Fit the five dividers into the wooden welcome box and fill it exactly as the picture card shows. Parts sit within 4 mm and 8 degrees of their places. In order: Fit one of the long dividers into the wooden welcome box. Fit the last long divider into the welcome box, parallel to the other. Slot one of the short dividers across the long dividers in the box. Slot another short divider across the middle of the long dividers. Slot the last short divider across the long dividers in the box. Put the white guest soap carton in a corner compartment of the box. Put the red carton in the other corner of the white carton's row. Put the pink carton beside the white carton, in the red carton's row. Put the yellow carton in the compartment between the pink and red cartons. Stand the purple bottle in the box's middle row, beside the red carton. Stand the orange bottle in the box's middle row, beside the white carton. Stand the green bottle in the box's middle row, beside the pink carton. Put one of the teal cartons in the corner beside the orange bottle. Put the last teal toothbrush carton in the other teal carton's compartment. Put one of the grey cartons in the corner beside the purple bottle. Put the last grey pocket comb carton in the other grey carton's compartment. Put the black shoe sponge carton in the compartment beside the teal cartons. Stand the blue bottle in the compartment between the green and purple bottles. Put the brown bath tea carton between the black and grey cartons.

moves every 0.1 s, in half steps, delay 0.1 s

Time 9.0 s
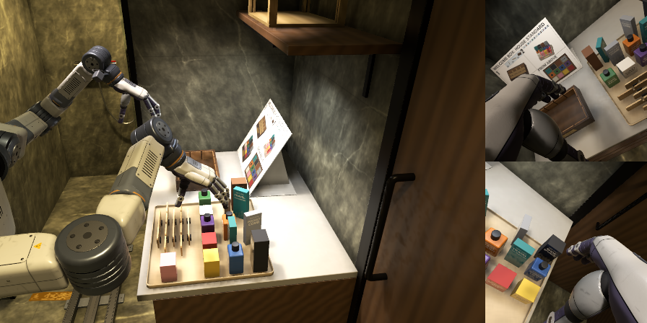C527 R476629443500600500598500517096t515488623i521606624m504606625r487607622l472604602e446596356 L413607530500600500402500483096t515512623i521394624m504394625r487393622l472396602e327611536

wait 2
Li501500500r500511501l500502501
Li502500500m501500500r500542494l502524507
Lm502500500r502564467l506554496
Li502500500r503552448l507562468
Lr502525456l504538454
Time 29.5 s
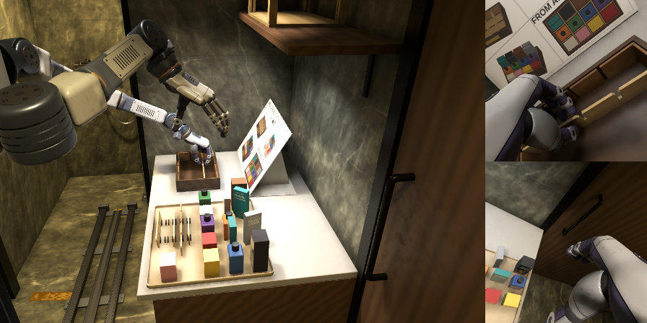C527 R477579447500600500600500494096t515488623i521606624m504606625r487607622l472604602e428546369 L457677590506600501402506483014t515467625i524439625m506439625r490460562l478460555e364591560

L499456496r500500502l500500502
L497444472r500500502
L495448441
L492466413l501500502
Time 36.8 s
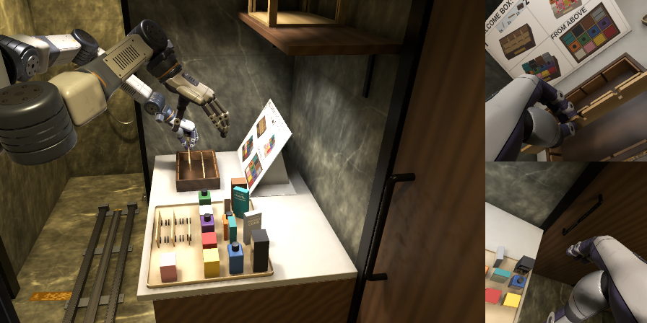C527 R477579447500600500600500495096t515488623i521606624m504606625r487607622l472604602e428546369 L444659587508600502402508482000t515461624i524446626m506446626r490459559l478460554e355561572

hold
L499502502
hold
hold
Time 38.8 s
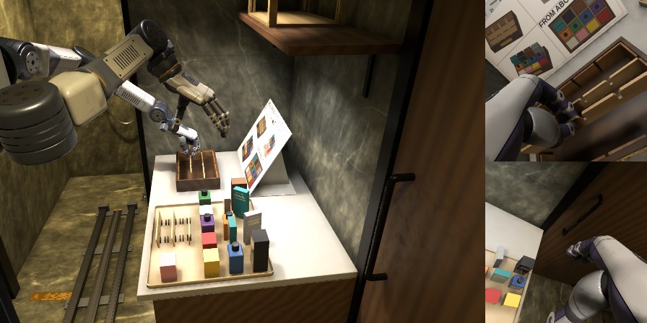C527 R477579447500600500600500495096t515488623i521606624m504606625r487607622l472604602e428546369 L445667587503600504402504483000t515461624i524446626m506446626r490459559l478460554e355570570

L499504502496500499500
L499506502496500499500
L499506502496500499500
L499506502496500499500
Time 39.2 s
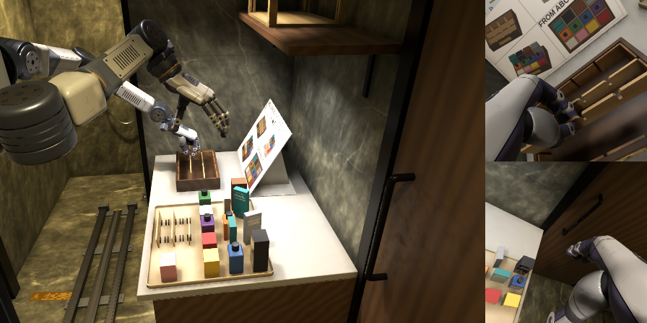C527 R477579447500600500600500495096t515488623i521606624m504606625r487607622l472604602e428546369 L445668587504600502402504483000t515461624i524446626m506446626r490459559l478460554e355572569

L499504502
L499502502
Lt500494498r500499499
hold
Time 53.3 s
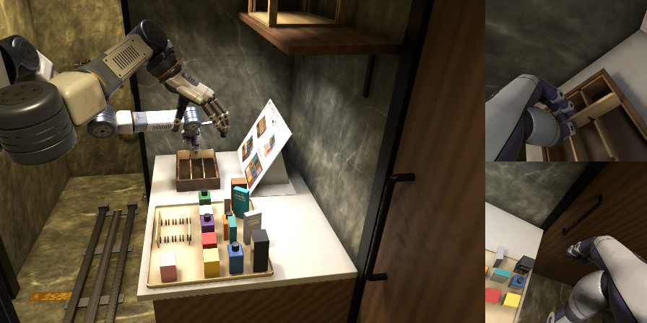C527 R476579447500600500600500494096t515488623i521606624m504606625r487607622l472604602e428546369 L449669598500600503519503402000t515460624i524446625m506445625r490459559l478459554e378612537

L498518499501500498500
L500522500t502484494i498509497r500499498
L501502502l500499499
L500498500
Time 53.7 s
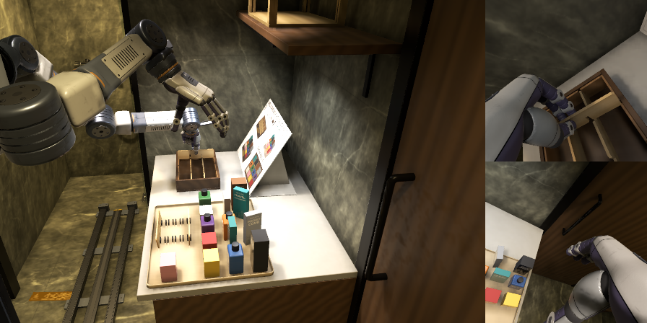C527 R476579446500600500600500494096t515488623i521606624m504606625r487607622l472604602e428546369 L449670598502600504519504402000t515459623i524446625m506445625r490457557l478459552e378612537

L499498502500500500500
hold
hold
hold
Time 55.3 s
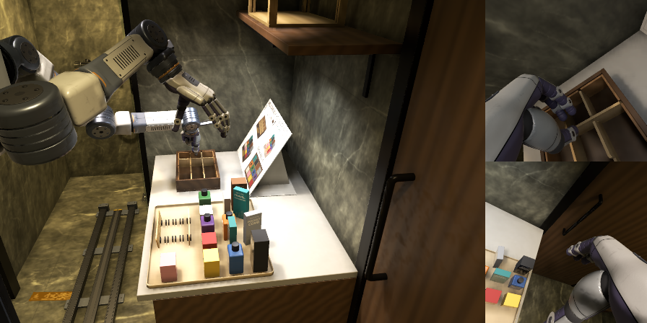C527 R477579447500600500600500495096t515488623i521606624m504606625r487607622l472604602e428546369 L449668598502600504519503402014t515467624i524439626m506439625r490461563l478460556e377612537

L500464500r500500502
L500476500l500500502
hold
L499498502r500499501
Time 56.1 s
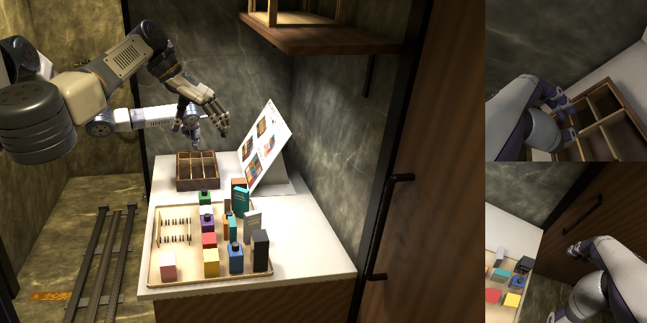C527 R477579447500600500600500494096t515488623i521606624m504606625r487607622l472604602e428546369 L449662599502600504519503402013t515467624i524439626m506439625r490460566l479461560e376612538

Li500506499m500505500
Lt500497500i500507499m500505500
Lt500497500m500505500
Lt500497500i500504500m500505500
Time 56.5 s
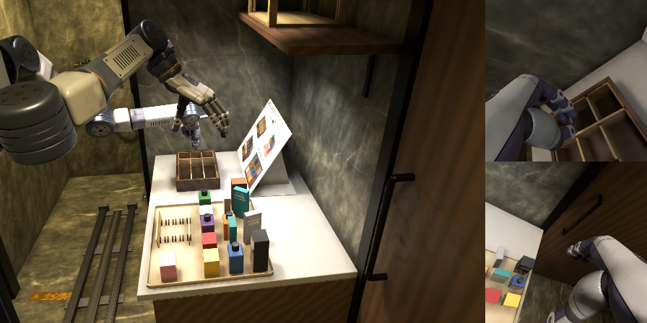C527 R477579447500600500600500494096t515488623i521606624m504606625r487607622l472604602e428546369 L449662599502600504519503402001t515463624i524447625m506446625r490460566l479461560e376612538

L508500500t500496500
L528500503t500496500
L549500509499500502500t500497500
L565500511499500504500t500496498i499503499m500503498
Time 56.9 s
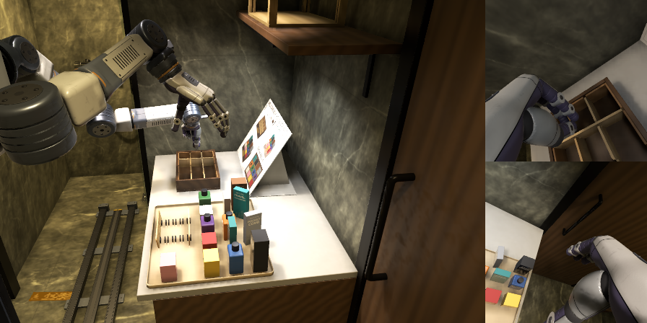C527 R476579447500600500600500494096t515488623i521606624m504606625r487607622l472604602e428546369 L452662599502600504519503402000t515460624i524449625m506449626r490460566l479461560e382609538

L565504511t501493498i499504499m499504498r500500497l500500497
L549508509t500496499i499502500m500502499
L528514505i499502499r500500497
L510516501m500502499r500499498l500499498
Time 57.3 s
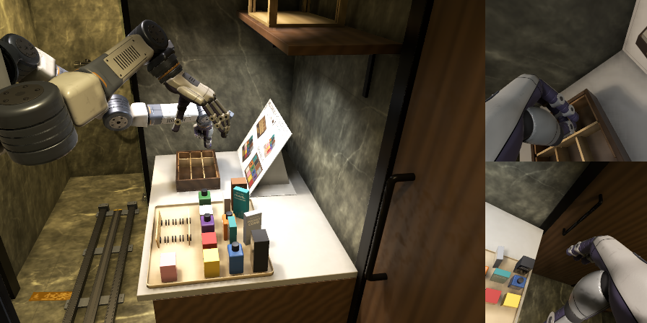C527 R477579447500600500600500494096t515488623i521606624m504606625r487607622l472604602e428546369 L464663601500600503519503402000t515459624i524450626m506450625r490460563l479461557e396602536

L502518501
L500520500
L500520500r499500499
L501520498
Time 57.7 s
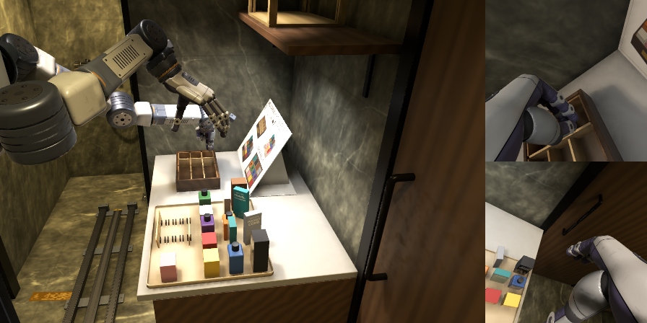C527 R476579447500600500600500495096t515488623i521606624m504606625r487607622l472604602e428546369 L464667601500600503519503402000t515459624i523450625m506450625r491459562l479460556e398601535

L500518500
L500518500
L499516502
L500510500
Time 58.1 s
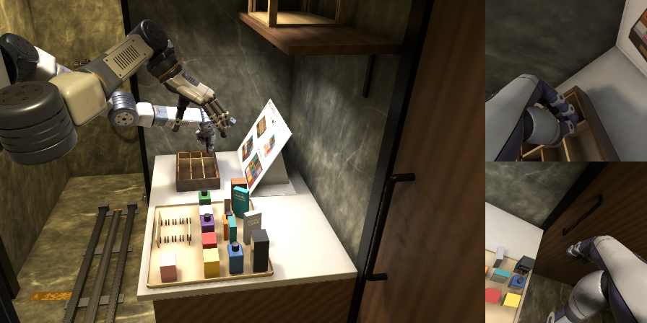C527 R477579447500600500600500494096t515488623i521606624m504606625r487607622l472604602e428546369 L464670601500600503519503402000t515459624i523450625m506450625r490459561l478460555e400599534

hold
hold
hold
hold
L500504500
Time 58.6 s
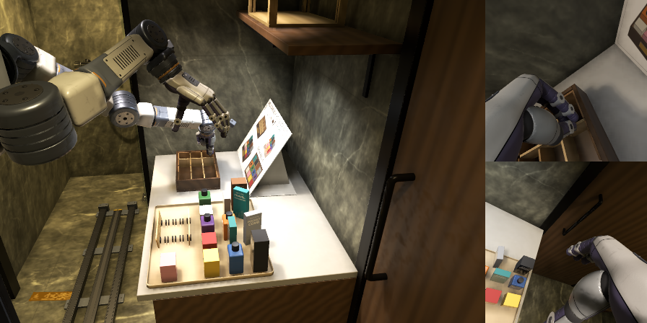C527 R477579447500600500600500494096t515488623i521606624m504606625r487607622l472604602e428546369 L464671601500600503519503402000t515459624i523450625m506450625r490459561l478460555e400599534

L500510500
L500512500
L500510500
L500510500
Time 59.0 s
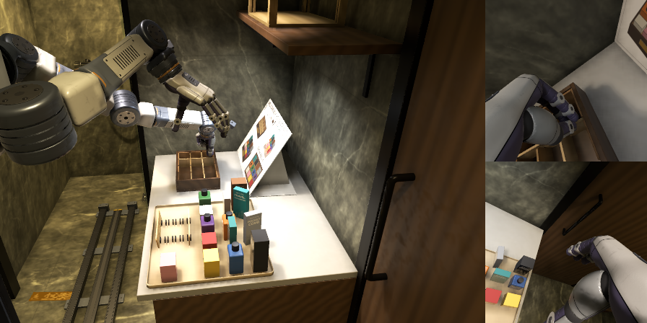C527 R477579447500600500600500494096t515488623i521606624m504606625r487607622l472604602e428546369 L464673601500600503519503402000t515459624i523450625m506450625r490459561l478460555e402598533

L500508500
L500506500
hold
hold
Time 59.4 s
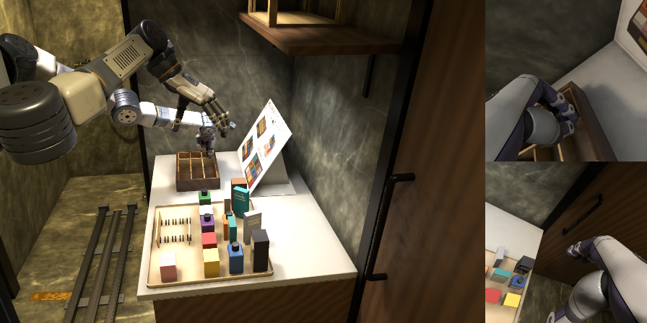C527 R477579447500600500600500494096t515488623i521606624m504606625r487607622l472604602e428546369 L464674601500600503519503402000t515459624i523450625m506450625r490459561l478460555e403597533

hold
L500486500
L500474500
L500468500
L500472500
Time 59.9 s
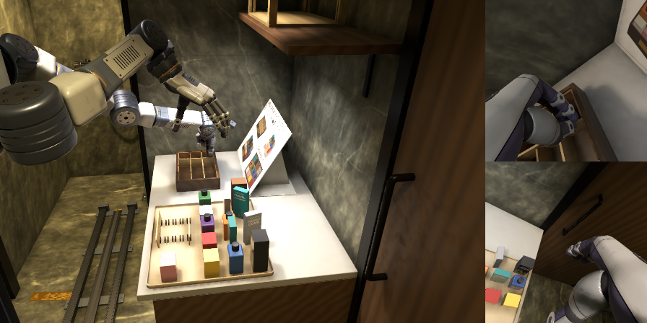C527 R477579447500600500600500495096t515488623i521606624m504606625r487607622l472604602e428546369 L464671601500600503519503402000t515459624i523450625m506450625r490459561l478460555e400600534

L500482500
hold
hold
hold
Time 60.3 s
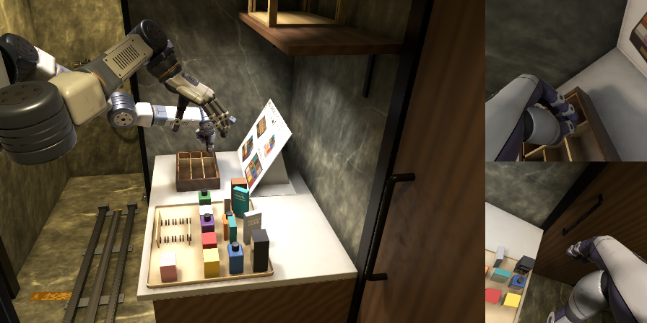C527 R477579447500600500600500494096t515488623i521606624m504606625r487607622l472604602e428546369 L464668601500600503519503402000t515459624i523450625m506450625r490459561l478460555e398600534

L497490487500506500500t501497499i500501500m500501499
L492480469500514500500t500502500i500496501m500496500r500500502l501500501
L483484440500524500500t500507500i501490501m500491500r500500504l500500502
L476494417500532500500t500508500i501488501m500490500r500500505l500500503
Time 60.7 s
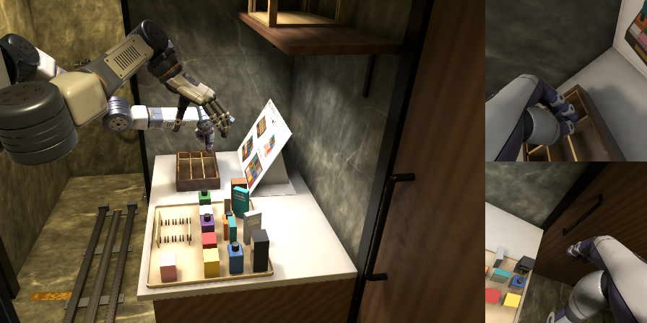C527 R477579447500600500600500495096t515488623i521606624m504606625r487607622l472604602e428546369 L463665595500600504510503401000t515461624i524446626m506446625r490460563l479460556e389608534

L472502402502536501500i500493499m500493500r500500502e400556497
L471504399500538500500r500500502
L471504397500540500500l501500501
L473504398500540500500
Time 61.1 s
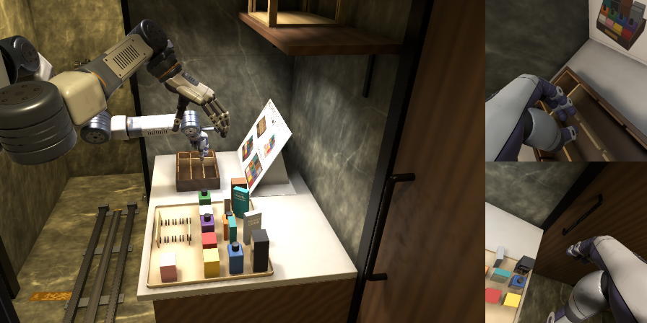C527 R477579447500600500600500495096t515488623i521606624m504606625r487607622l472604602e428546369 L457666576501600505485505401013t515467624i524439625m506439625r490460566l478460559e370617533

L473506398500540500500
L473506396500542500500l500501501
L472504400500540500500e436508500
L472504400500540500500e441504503
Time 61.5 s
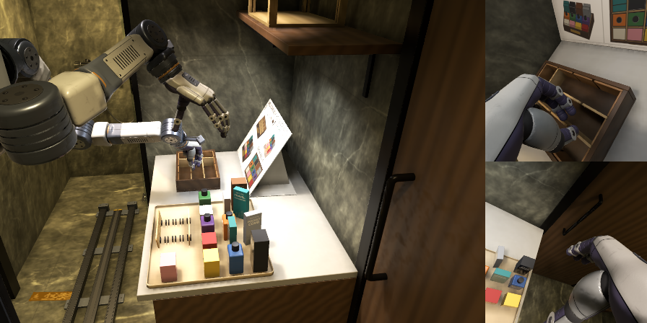C527 R477579447500600500600500495096t515488623i521606624m504606625r487607622l472604602e428546369 L452666555503600505458506409013t515467624i524439625m506439625r490460567l479461560e356621532

L472504400498540499500e448502503
L473504398498540499500e452502500
L473504398500540500500e457498499
L473504398500540500500e463498501
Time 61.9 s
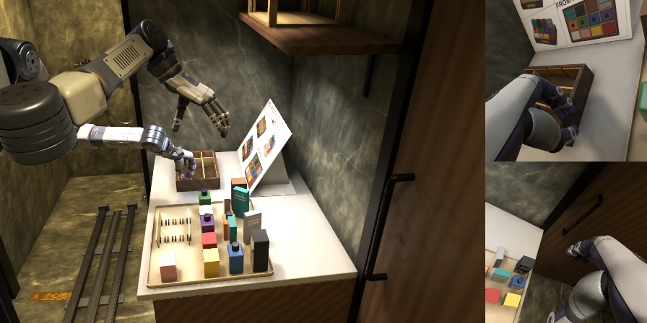C527 R477579447500600500600500495096t515488623i521606624m504606625r487607622l472604602e428546369 L447667535504600504435506424013t515467624i524439625m506439625r490460567l478461560e346621532

L472504400500540500500e467496502
L472504400500540500500e471498501
L472504400500540500500e475498500
L472504400500540500500e482498499
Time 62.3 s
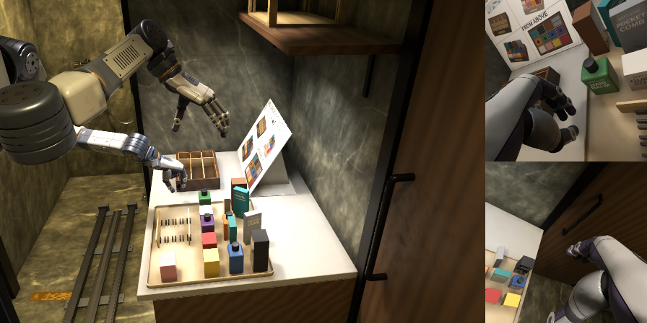C527 R477579447500600500600500494096t515488623i521606624m504606625r487607622l472604602e428546369 L441668515505600504417507445013t515467624i524439625m506439625r490460567l478461560e341621532

L472504400500540500500e486498498
L472502400500540500500e490500497
L473504404500538500500e495502497
L476508411500534500500e499504496
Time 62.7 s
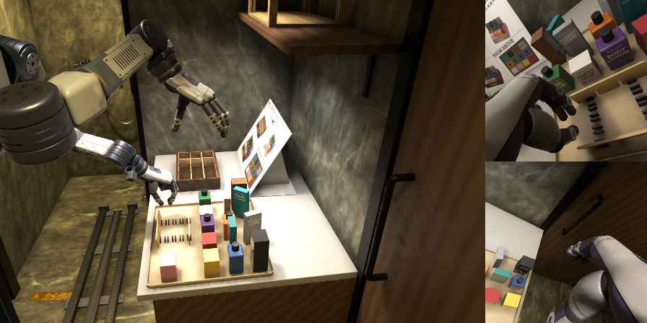C527 R477579447500600500600500494096t515488623i521606624m504606625r487607622l472604602e428546369 L436668495506600503405507470013t515467624i524439625m506439625r490460567l478461560e338621531

L482516433498526499500e500504494
L488520458498518499500
L495516480
hold
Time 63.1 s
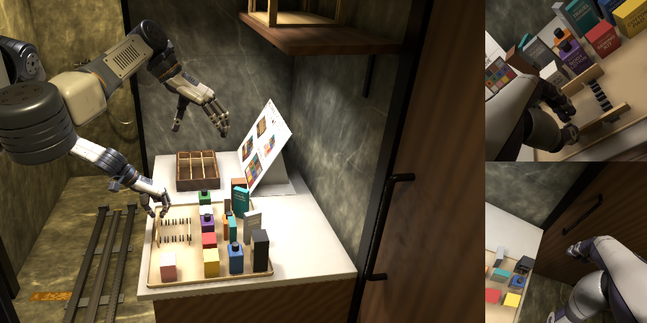C527 R477579447500600500600500494096t515488623i521606624m504606625r487607622l472604602e428546369 L433671485507600502402507483013t515467624i524439625m506439625r490460567l478461560e338622530

hold
hold
L498514499
L494528498
L494534498
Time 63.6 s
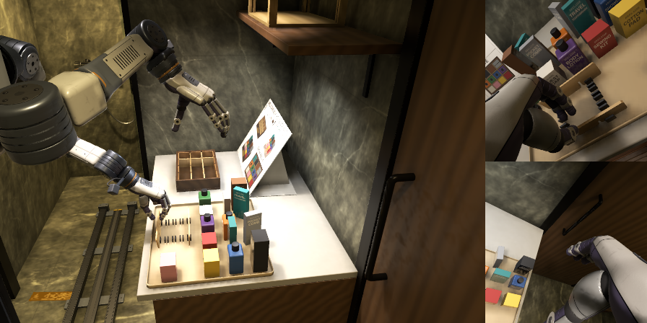C527 R477579447500600500600500495096t515488623i521606624m504606625r487607622l472604602e428546369 L433674484507600501402507483013t515467624i524439625m506439625r490460567l478461560e338622529

L498528499
L500524500
L500522500
L500516500
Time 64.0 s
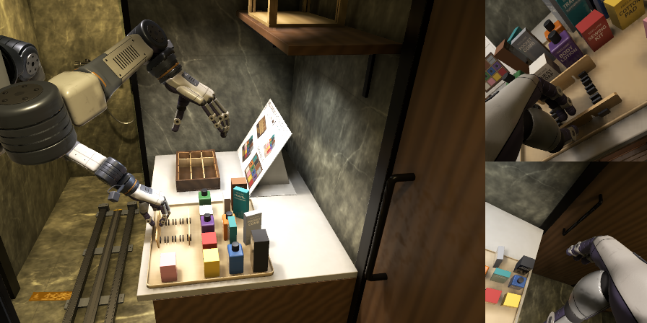C527 R477579447500600500600500494096t515488623i521606624m504606625r487607622l472604602e428546369 L432679484507600501402507483013t515467624i524439625m506439625r490460567l478461560e337623528

hold
hold
hold
Lt500495500i500503500m500505500
hold
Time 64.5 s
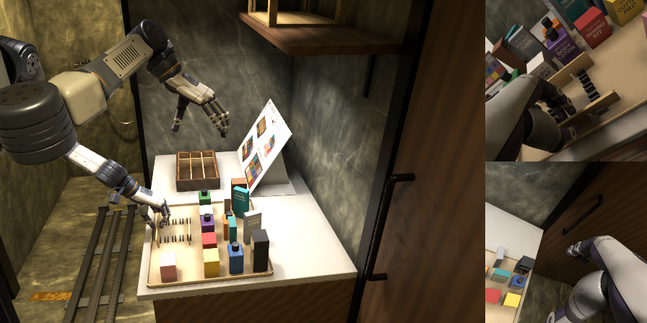C527 R477579447500600500600500494096t515488623i521606624m504606625r487607622l472604602e428546369 L432680484507600501402507483012t515466624i524440625m506440625r490460567l478461560e337623528

Lt500495500i500503500m500505500
Lt500495500i500504500m500505500
Lt500496500m500499500
Lt500496500i500504501m500499500
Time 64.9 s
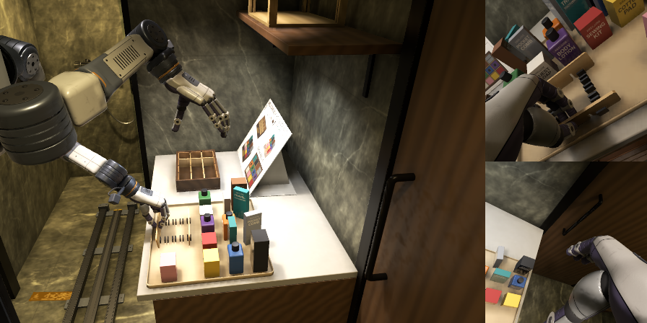C527 R477579447500600500600500494096t515488623i521606624m504606625r487607622l472604602e428546369 L432680484507600501402507483002t515461625i524444625m507444626r490460567l478461560e337623528

L500500500t500497499i500501500m500503499r500500499
L504500501t500494498i499502499m500506499r500500497l501499498
L506488500i499503498l501500497
L504466499t501493497i499504498m499505498r500500497
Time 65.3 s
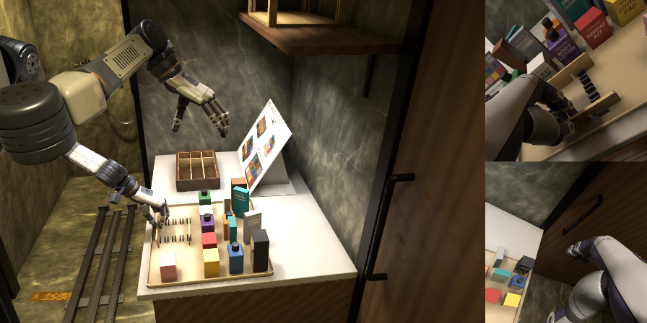C527 R477579447500600500600500494096t515488623i521606624m504606625r487607622l472604602e428546369 L433679484507600501402507483001t515460625i524444625m507445626r490460564l479461558e337623528

L501446502t501493498r500500497l500500497
L500436506500498500500r500500497e509490519
L503434519500492500500r500500497l500499498
L508436539500482500500
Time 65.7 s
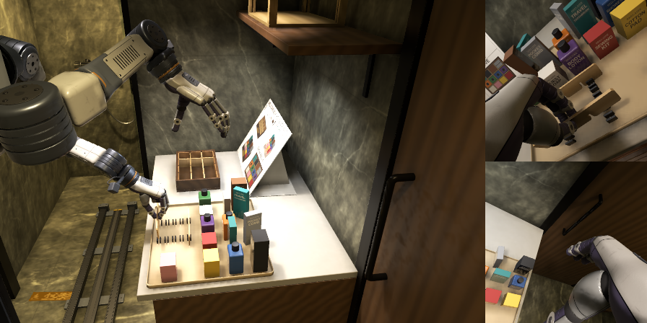C527 R477579447500600500600500495096t515488623i521606624m504606625r487607622l472604602e428546369 L433668486507600501402507481000t515460625i524444625m506445626r490460561l479460555e339622531

L513450561500472500500
L515470576502464501500r500499499l500499499
L516486583502462501500
L515492585500460500500e504500501
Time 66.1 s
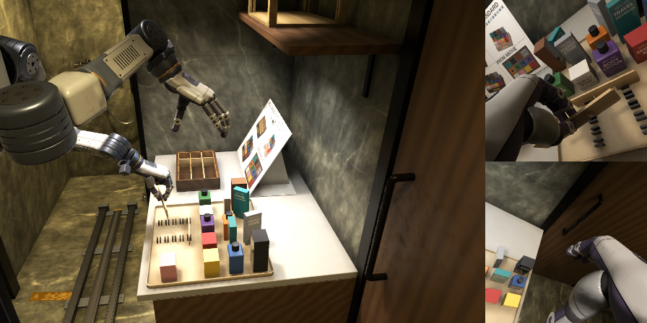C527 R477579447500600500600500495096t515488623i521606624m504606625r487607622l472604602e428546369 L436660500507600503409507460000t515460625i524444625m506445626r490459560l478459554e339621531

L517492587500460500500
L518490588500460500500
L517492587502460501500
L517492587502460501500
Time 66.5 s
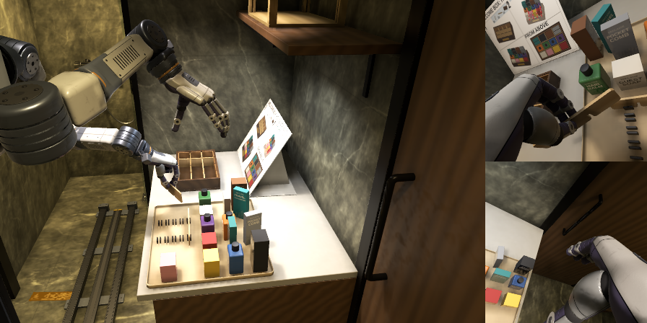C527 R477579447500600500600500495096t515488623i521606624m504606625r487607622l472604602e428546369 L439659517506600504423507436000t515460625i524444625m506445626r490459560l478459554e340622531

L517492587502460501500e523504498
L517492585502460501500e529502499
L518490588502460501500e533502500
L517492587500460500500e536504497
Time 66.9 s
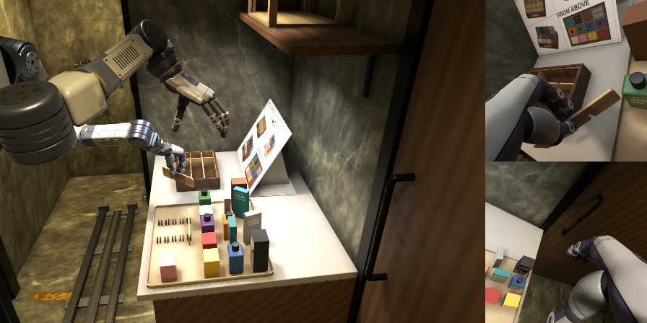C527 R477579447500600500600500494096t515488623i521606624m504606625r487607622l472604602e428546369 L443657535504600506443507418000t515460625i524444625m506445626r490459560l478459554e346622531

L517490587501460498500e538502497
L517490587502460499500e544500499
L517490587502460501500e548498500
L517492587502460501500e553494503
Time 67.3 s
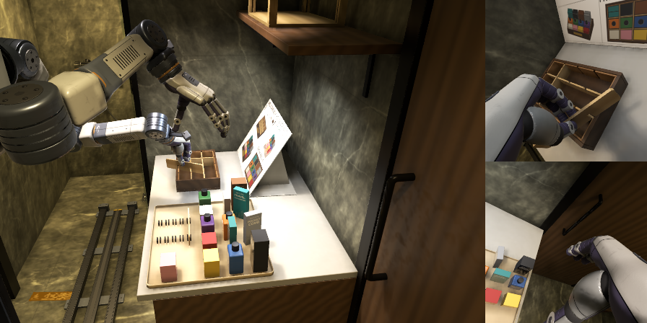C527 R477579447500600500600500494096t515488623i521606624m504606625r487607622l472604602e428546369 L446655552502600507468508406000t515460625i524444625m506445626r490459560l478459554e354622530

L517492587500460500500
L518492588502460501500
L517492585502460501500
L517496585502462501500
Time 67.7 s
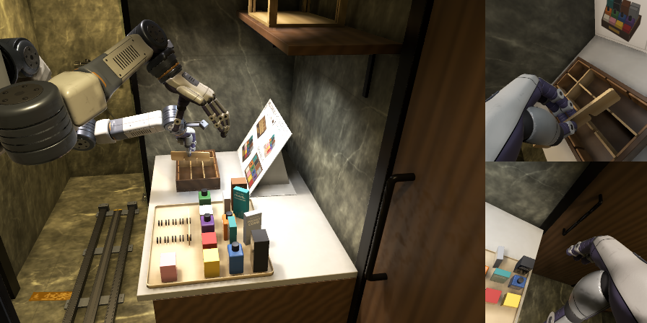C527 R477579447500600500600500494096t515488623i521606624m504606625r487607622l472604602e428546369 L449654570500600508496508400000t515460625i524444625m506445626r490459560l478459554e366620531

L515510576500466500500
L512532563501470498500
L508548541502480499500
L503554519
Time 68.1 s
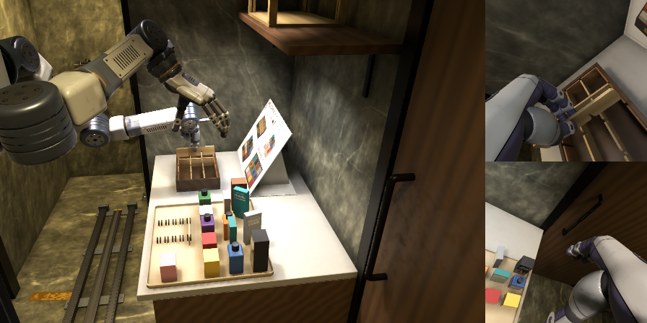C527 R477579447500600500600500494096t515488623i521606624m504606625r487607622l472604602e428546369 L452659583499600508516508402000t515460625i524444625m506445626r490459559l478459554e376617531

L501542504
L501522498500500500500t500493498r500499499
hold
hold
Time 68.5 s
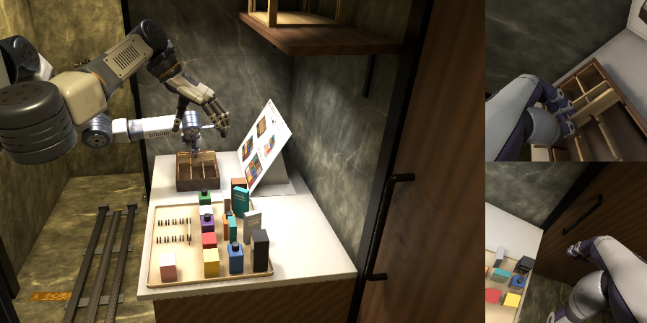C527 R477579447500600500600500495096t515488623i521606624m504606625r487607622l472604602e428546369 L452664583498600508517508402000t515460625i524444625m506445626r490458559l478459554e377618530

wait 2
L500500500499502502500
L500500500497502503500
L499500502495502503500
L501500502495502503500
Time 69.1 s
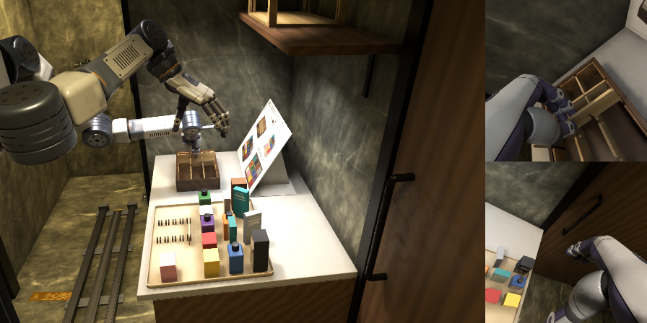C527 R477579447500600500600500494096t515488623i521606624m504606625r487607622l472604602e428546369 L452665583497600507516507401000t515460625i524444625m506445626r490458559l478459554e377617530

L501502502497504503500
L502502501497504503500
L500502500495502503500
L500500500495502503500
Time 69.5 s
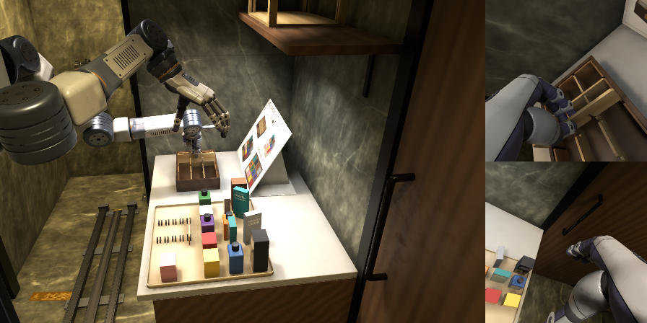C527 R477579447500600500600500494096t515488623i521606624m504606625r487607622l472604602e428546369 L452665583495600504513505401000t515460625i524444625m506445626r490458559l478459554e378617531

L502500501495502503500
L502500501497504503500
L502504501
L500508500
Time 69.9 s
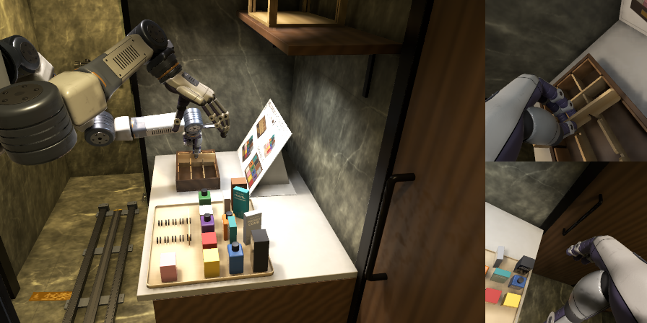C527 R477579447500600500600500494096t515488623i521606624m504606625r487607622l472604602e428546369 L452665583493600501512502401000t515460625i524444625m506445626r490458559l478459554e379616531

L500510500
L500510500
L502508501
L504504501
